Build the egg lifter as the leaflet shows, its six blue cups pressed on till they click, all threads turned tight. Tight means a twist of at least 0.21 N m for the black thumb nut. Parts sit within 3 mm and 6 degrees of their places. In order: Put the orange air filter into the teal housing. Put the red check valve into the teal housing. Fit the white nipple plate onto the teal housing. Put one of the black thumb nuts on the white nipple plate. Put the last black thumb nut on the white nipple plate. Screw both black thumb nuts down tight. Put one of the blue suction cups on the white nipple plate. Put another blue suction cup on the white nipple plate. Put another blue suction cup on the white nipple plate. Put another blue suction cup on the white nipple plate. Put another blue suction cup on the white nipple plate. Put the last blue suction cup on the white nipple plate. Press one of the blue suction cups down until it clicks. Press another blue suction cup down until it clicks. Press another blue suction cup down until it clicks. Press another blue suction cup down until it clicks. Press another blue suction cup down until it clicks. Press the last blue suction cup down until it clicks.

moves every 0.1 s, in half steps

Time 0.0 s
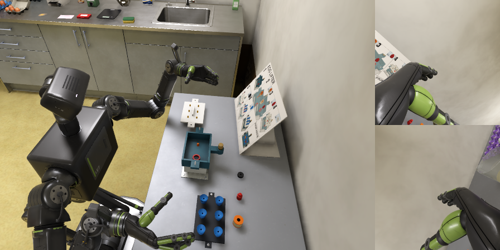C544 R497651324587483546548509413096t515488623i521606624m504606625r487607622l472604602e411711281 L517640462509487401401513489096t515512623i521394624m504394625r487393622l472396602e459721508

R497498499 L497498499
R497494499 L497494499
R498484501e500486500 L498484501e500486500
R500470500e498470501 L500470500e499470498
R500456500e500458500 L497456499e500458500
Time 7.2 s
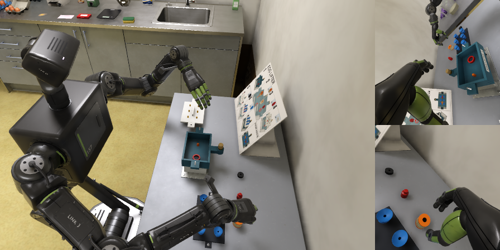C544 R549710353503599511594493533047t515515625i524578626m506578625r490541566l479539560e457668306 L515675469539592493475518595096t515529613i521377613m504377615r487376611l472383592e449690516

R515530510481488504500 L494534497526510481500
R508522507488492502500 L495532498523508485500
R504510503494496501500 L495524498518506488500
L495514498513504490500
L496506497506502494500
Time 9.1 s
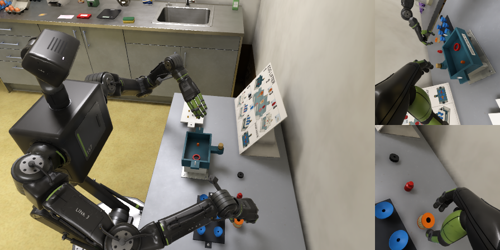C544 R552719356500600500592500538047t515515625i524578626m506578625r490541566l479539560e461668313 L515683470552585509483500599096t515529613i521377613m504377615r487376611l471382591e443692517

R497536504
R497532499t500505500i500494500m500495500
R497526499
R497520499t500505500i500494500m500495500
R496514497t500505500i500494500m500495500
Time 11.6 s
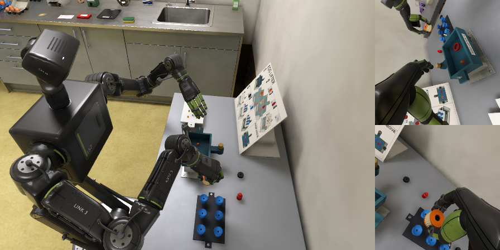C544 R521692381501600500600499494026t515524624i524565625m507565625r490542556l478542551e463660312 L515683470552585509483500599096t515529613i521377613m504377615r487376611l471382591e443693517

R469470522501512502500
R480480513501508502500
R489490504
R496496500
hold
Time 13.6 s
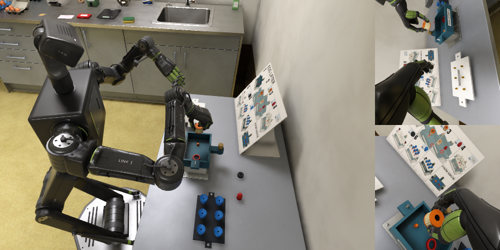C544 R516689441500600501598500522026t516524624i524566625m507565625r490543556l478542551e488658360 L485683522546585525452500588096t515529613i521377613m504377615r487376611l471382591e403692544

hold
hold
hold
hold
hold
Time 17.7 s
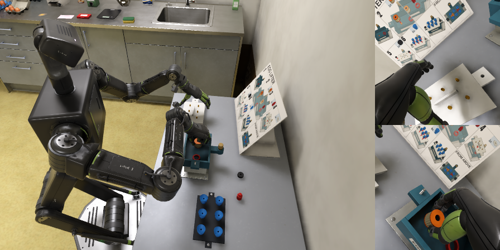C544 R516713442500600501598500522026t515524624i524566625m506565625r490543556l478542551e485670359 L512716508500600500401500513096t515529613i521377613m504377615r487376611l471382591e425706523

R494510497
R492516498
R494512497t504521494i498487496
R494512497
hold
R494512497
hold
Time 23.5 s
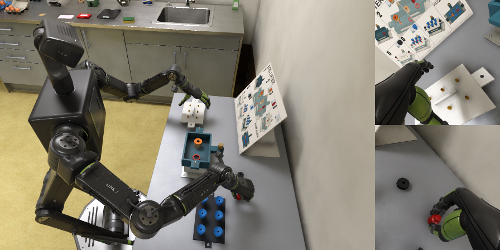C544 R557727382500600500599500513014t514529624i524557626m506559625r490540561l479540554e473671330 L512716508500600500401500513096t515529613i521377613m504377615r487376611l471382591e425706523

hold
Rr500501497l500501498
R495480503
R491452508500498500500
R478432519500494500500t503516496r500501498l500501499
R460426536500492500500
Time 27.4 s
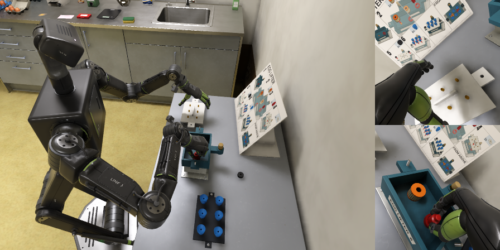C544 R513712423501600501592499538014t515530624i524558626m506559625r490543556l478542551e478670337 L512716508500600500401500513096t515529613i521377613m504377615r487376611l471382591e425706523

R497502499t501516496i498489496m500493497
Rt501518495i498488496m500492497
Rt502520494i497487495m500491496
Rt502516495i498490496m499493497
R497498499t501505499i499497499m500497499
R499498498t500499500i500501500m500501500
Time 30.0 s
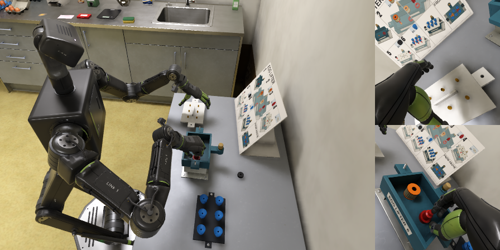C544 R510706419513599505591486538015t515532624i524563625m506562625r490540566l478539559e474670330 L512716508500600500401500513096t515529613i521377613m504377615r487376611l471382591e425706523

R495510496t500503500i500499500m500498500r499500500l501500500
R494516497t499496501i500502500m500502501r500500501
R495518498i501504501
Rl500500501
hold
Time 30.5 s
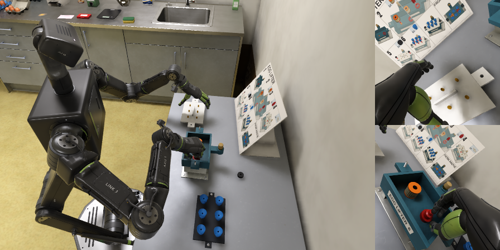C544 R510708419514599506591485538015t515532624i524562625m506562625r490540566l479539560e473671330 L512716508500600500401500513096t515529613i521377613m504377615r487376611l471382591e425706523

Ri501502501
hold
R496506497
R497498499e504490500
R500488500i500502501
R500478500i500501501
R497478499i500499500
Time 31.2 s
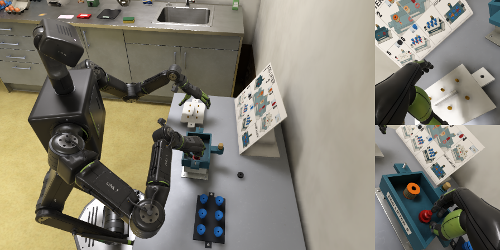C544 R510707419513599505591486538016t515532624i524564626m506562625r490540566l479539560e474669330 L513716508500600500401500513096t515529613i521377613m504377615r487376611l471382591e425706523

R496486500
hold
hold
hold
R499476489498492497500t500488500i499511499m500512500 L495514503500498500500
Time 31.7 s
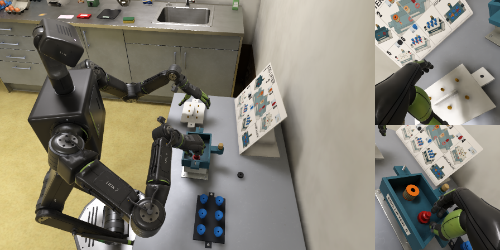C544 R510704419513599505591486538016t515532624i524563626m506562625r490540566l479539560e474668330 L512716508500600500401500513096t515529613i521377613m504377615r487376611l471382591e425706523

R498452476493484492500 L490530506e482516492
R498446455488478491500i500508500 L490536503500498500500
R496454440485472490500 L496534500t500497502i500505504m500505504r500506504l500505505
R498460430484470488500 L499528498
R498464428484468488500 L499522498t500497502i500506504m500505504r500506504l500505505
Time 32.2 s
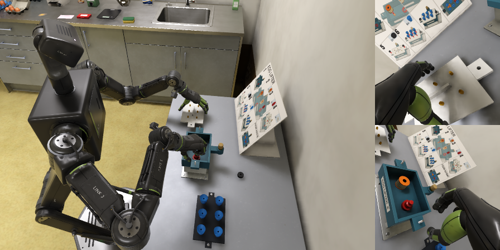C544 R510692404523597497577484562039t515520624i524573625m506574625r490540566l479539560e467659317 L511725509500600500401500511096t515526615i521382617m504381618r488382615l472387596e420709521

R498466428484468488500 L497516499t500498502i500507504m500506504r500505503l500505504
R498468428484470488500 L497508499t500498502i500506504m500506504r500505503l500504503
R497470426484468488500 L498502501t500497502i500501501m500506503r500505503l500504503
R499472425484468488500 Lt500496502i500499499m500506503r500504503l501507505
R498476423483470486500 Lt500495503m500506503r500504503
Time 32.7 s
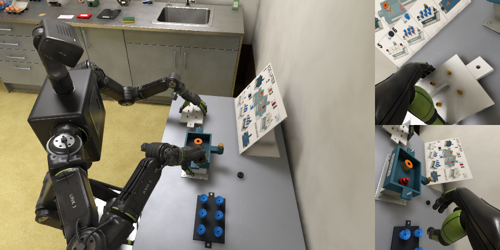C544 R511683383536593491553487584039t515520624i524573625m506574625r490540566l479539560e447651302 L511727509500600500401500511096t515522618i521385619m504389623r488388619l472395602e419710521

R498480423483468486500 Lt500496501i500505502m500501500r500505503l500502501
R498484423484468488500 Lt500486504i500511504m500503499r500503501
R498488423484470488500 L498500501t500476506i500515505m500506500r500505501
R498496430484472488500 Lt499475506i500514505m500509501r500507502
R499504441485474490500 Lt498477505i500515505r500506502
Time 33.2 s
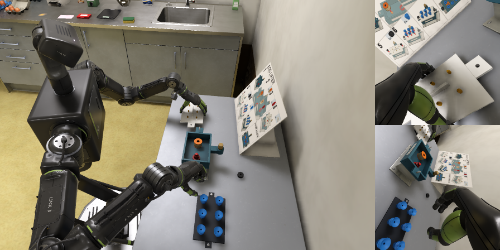C544 R511681362549587490527496596039t515520624i524573625m506574625r490540566l479539560e429647294 L511727509500600500401500511096t517518620i521387620m504388622r487389620l472396602e419710521

R500510459489482492500
R499512478493488495500 Lr501507502
R497506490 Lt497479504m501510502
hold
R497498502
hold
Lt496479504i500516505m500511502
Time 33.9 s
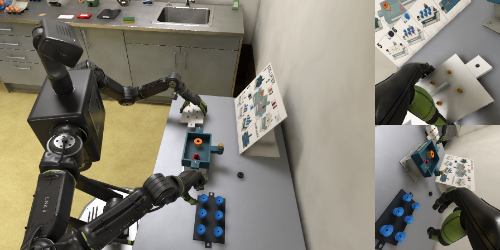C544 R511683357552585490520500598039t515520624i524573625m506574625r490540566l479539560e424646293 L511727509499600500401499511096t516518620i521387620m504388622r488388620l472396602e420710521

hold
R497498504
R497498506
Lt495480504m501511502
hold
hold
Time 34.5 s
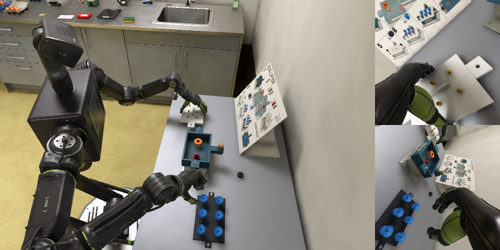C544 R511683358552585490520500598039t515520624i524573625m506574625r490540566l479539560e425646293 L511727509499600500401499511096t515518620i521387620m504388623r488388620l472396602e420710521

L497470499
L499438494
L501416477
L501410456
L503416436
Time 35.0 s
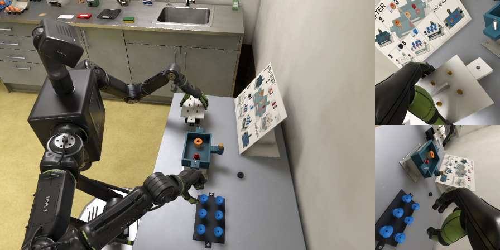C544 R511683358552585490520500598039t515520624i524573625m506574625r490540566l479539560e424646293 L512712503500600500401500511096t515518620i521388620m504388623r488388619l472396602e427706521

L505430424t498480504i499516505
L506444416
L505452410
L504460408
R497496502 L505466406497502499500
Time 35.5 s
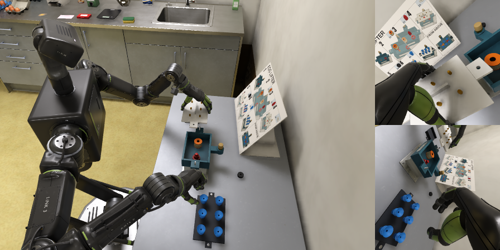C544 R511683358552585490520500598039t515520624i524573625m506574625r490540566l479539560e424646293 L514697477500600500401500511096t515518620i521388620m504388623r488388620l472396602e443701510

L505474403e543482453
L506484405e541470475
L506496416t498481504e534468490
L502506430e526472497
L500512452e515480503
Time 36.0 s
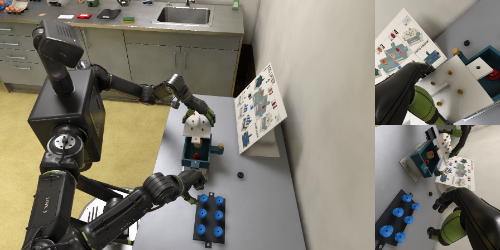C544 R511683358552585490520500598039t515520624i524573625m506574625r490540566l479539560e424646293 L516696453500600500401500512096t515518620i521388620m504388623r488388620l472396602e453694503

L500514475e508486509
L497508490e502492508
L497500499
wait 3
Lt498482504m500512502
L497496504
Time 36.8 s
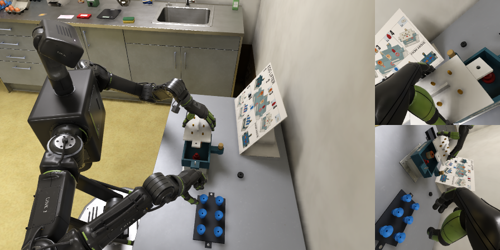C544 R511683358552585490520500598039t515520624i524573625m506574625r490540566l479539560e424646293 L516698451500600499401500512096t515518620i521388620m504388623r488388620l472396602e454693505

L497496506
hold
hold
hold
L496502472e508496486
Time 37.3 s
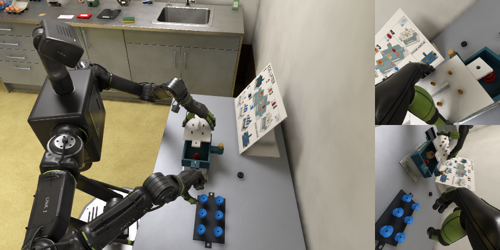C544 R511683358552585490520500598039t515520624i524573625m506574625r490540566l479539560e424646293 L516698451500600499401500512096t516519620i521388621m504389623r488389620l472396602e453693505

L495508441498502501500e519484480
L494510428496502500500t497483504e526474481
L496510431496500500500e525472484
L495512450497500502500e518476488
L495512471e509490491
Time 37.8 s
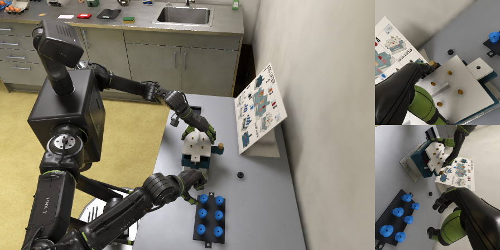C544 R511683358552585490520500598039t515520624i524573625m506574625r490540566l479539560e424646293 L515702434499600497401499513096t516519620i521388621m504389623r488389620l472396602e459687500

L496506489e503500494
Le501502497
hold
hold
hold
L497498499497500499500
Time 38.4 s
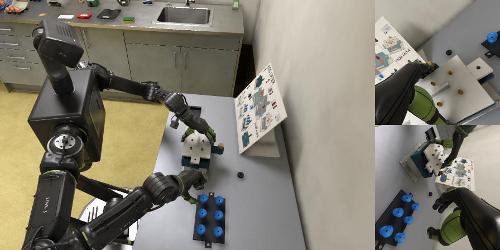C544 R511683358552585490520500598039t515520624i524573625m506574625r490540566l479539560e425646293 L515703433499600496401499513096t516519620i521388621m504389623r488389620l472396602e459687499

L497500499496500500500t496483504m501511502
L498500501
L499502503
L497504502
L497506502
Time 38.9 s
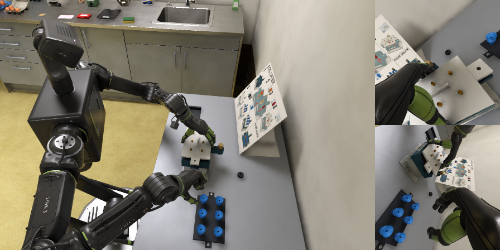C544 R511683358552585490520500598039t515520624i524573625m506574625r490540566l479539560e424646293 L515704432499600495401499513096t515519620i521388621m504389623r488389620l472396602e458688500

L498508501
L498508501
L497508502
L497508504
L498508501
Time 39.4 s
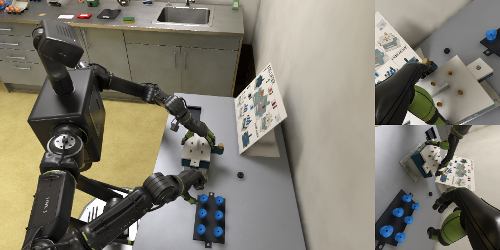C544 R511683358552585490520500598039t515520624i524573625m506574625r490540566l479539560e424646293 L515707432499600495401500513096t515520620i521389621m504389623r488389620l472396602e457690500

L498506501
L498496501
hold
L498496501
hold
hold
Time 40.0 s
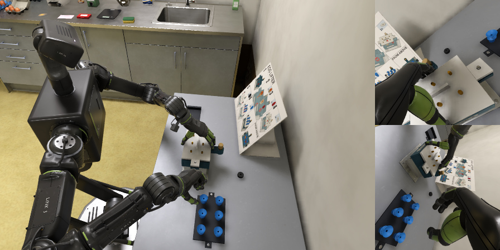C544 R511683358552585490520500598039t515520624i524573625m506574625r490540566l479539560e425646293 L515707432499600495401500513096t515520620i521389621m504389623r488389620l472396602e457690500

hold
R520510523503506505500 Lt497487503i499512504m501509502r501505502
R545526548505510513500 Lt499495502i500505502m500503501r500502501
R561534564507514517500 L499498503t500501499i500499499m500499499r500499499l500499499
R567536570508516518500 Lt500503498i500497498m500497498r500497498l500497498
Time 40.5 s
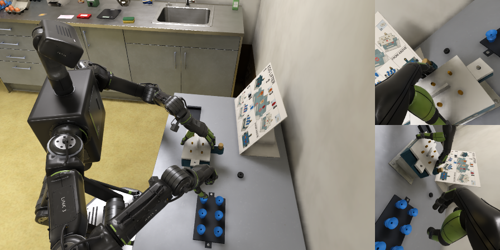C544 R522689368542590490528498596039t515520624i524573625m506574625r490540566l479539560e439650298 L515707432499600495401499513096t515521619i521387620m504388623r487388619l472395601e457690500

R568536572508518518500 Lt497504497i500495497m500495497r500495497l500495497
R568536572508518518500 L495492503t500506496i500494496m500492495r500492494l500491493
R568536572508516518500 L492470511503504498500t500503497m500495496l500492494
R567538570508516518500e582518573 L488446527507510496500t501501499i500498499r500497497e513466527
R570538571508518518500 L478444556509518492500e500462557
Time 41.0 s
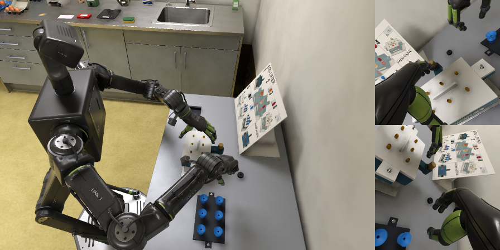C544 R541701388522597492543497590039t515520624i524573625m506574625r490540566l479539560e465658315 L514700437501600498402501518096t515526615i521381616m504381617r487380613l471384594e459686503

R570536571509518516500 L471452583513526490500l500499499
R567540570509516516500 L466460595515528489500
R565544567508516518500 L464464596517528490500t500499500
R560544558509516516500 L463468594517528490500
R550540548507514512500 L465470593515528489500
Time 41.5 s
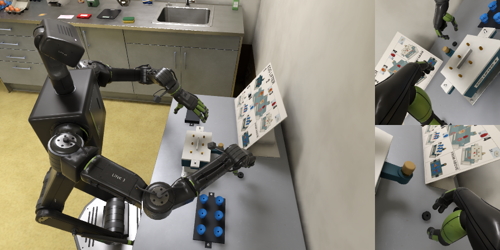C544 R558713406504600498557499582039t515520624i524573625m506574625r490540566l479539560e481663340 L505690463513598512411507544096t515525615i521381616m504381617r487380613l472385594e449679526

R534532532505510509500 L464472596515528489500
R519524517503506505500 L462474597516528491500
R507512505501504502500 L464476596516528491500
L464478596516528488500
L464480596516528488500
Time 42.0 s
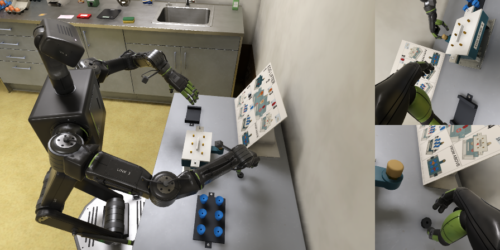C544 R562718410500600500560501580039t515520624i524573625m506574625r490540566l479539560e484666351 L496683490528594521427507568096t515525615i521381616m504381617r487380613l472385594e425671548

L465482597516526491500
L464486600516526491500
L465492597516528491500
L466498588515526489500
L471504576513520490500
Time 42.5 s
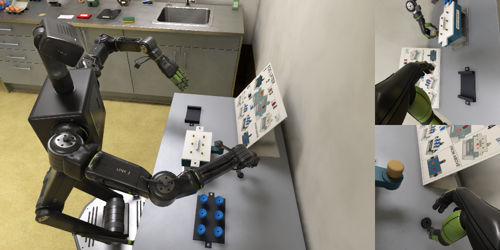C544 R562718410500600500560500580039t515520624i524573625m506574625r490540566l479539560e484666351 L488681516543587525446502584096t515525615i521381616m504381617r487380613l472385594e393654559

L479508553510514494500
L488510532507510496500
L494508515
hold
hold
hold
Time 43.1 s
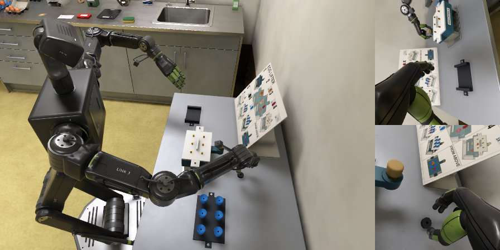C544 R562718410500600500560500580039t515520624i524573625m506574625r490540566l479539560e484666351 L486683523546585526452500588096t515525615i521381616m504381617r487380613l472385594e384644559

hold
hold
R499498494 L496498493
L498498492500502500500
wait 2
R498500497
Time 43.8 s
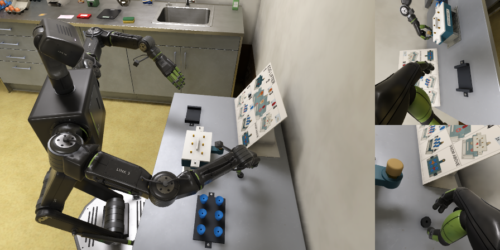C544 R562718409500600500560500580039t515520624i524573625m506574625r490540566l479539560e484666351 L486683522546585525452500588096t515525615i521381616m504381617r487380613l472385594e384644559

R498512497
R497528495502500499500
R498534497
R498532497t500505500i500495500m500495500
R497528499
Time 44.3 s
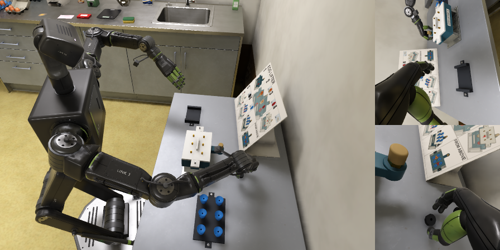C544 R562724409500600500560500580038t515520624i524573625m506574625r490540566l479539560e484669352 L486683522546585525452500588096t515525615i521381616m504381617r487380613l472385594e384644559

R498522497i500494500
R498516497t500503500i500494500m500495500
R497508499t500503500i500494500
R497502499t500503500i500494500m500495500
Rt500503500i500494500m500495500
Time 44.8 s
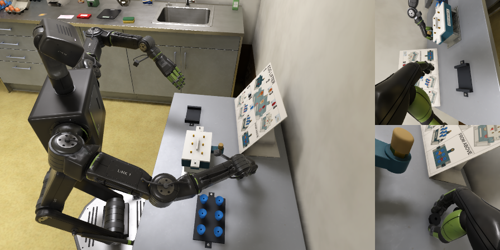C544 R562729409500600500560500580023t515526624i524563626m506565625r490540566l479539560e483672353 L486683522546585525452500588096t515525615i521381616m504381617r487380613l472385594e384644559

Rt500499500i500496500m500495500
Rt501504499i499498499m500499499
Rt501512497i499496498m500498498r500500498l500500498
Rt502519495i498494497m500495497r500500497l501500497
R499498498i498492497r500500497
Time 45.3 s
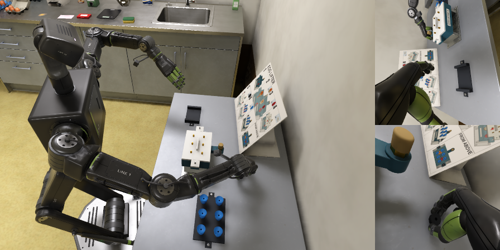C544 R562729409500600500560500580019t515528624i524561625m507564625r490540564l479539558e483672353 L486683522546585525452500588096t515525615i521381616m504381617r487380613l472385594e384645559

Ri498491497m499492497r500500497l501501497 Lt500499501i500502501r500501501
Rr500500497 Lt502496504i501506505m501504503r500523505l500507505
Rr500500497l500500498 Lt501491506i502510507m502508506r501562493l503540513
Rt501516496r500500497l500500498 Lt502489506i502511506m502511507r502572466l506569493
Lt500491504m502509505r502549450l506564462
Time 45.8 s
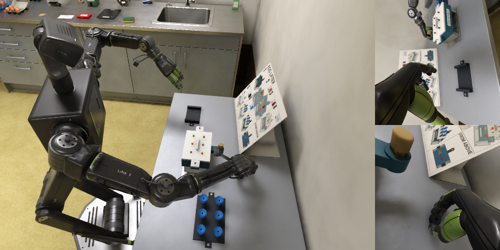C544 R562729409500600500560500580019t515528624i523561625m506563625r490540560l479540554e483672353 L486683522546585525452500588096t516517621i523390623m506388623r488442605l473430607e384644559

Rr500501497l500501498 Lt499495502r502518462l505532456
Lm500502501l501506472
hold
R497492499500498500500r499501499l500501499 Lt500494502i500506502m500506500r500500498l501499496
R496464500500492500500 Lt500488502i500512502m500512500
